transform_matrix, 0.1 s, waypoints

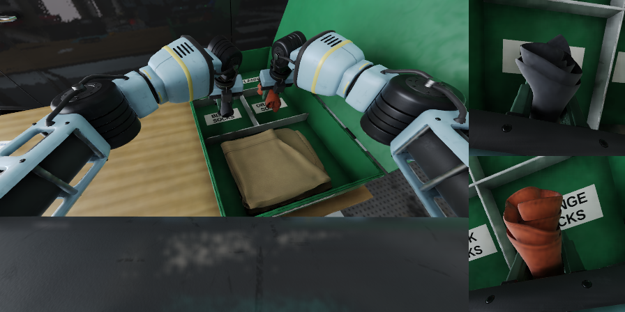R 715 -137 85, 29 5 -95, 20 -98 1, 31. L 658 36 87, 23 5 -97, 20 -98 0, 30. Base. Head 0 58. Camera 164 0 518, 53 0 -85, 0 -100 0
right matrix: 0.934 0.203 0.293 0.715 0.196 -0.979 0.054 -0.137 0.298 0.007 -0.955 0.085; gripper: 0.031
left matrix: 0.952 0.197 0.234 0.658 0.190 -0.980 0.049 0.036 0.239 -0.003 -0.971 0.087; gripper: 0.030
base: 0.000 0.000 0.000
head: 0.002 1.010

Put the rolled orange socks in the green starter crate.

right matrix: 0.934 0.206 0.291 0.716 0.198 -0.979 0.056 -0.133 0.297 0.006 -0.955 0.073; gripper: 0.030
left matrix: 0.952 0.194 0.238 0.659 0.188 -0.981 0.047 0.037 0.243 0.000 -0.970 0.076; gripper: 0.029
base: 0.000 0.001 0.001
